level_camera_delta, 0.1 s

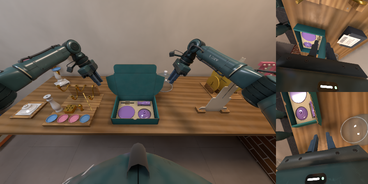R 205 324 482, -38 93 0, 0 0 100, 26. L -233 323 461, 38 93 0, 0 -1 100, 26. Base. Head 0 41. Camera 526, 0 66 75, 100 0 0

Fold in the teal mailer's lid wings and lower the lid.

R500500500 L496501519 B500500500
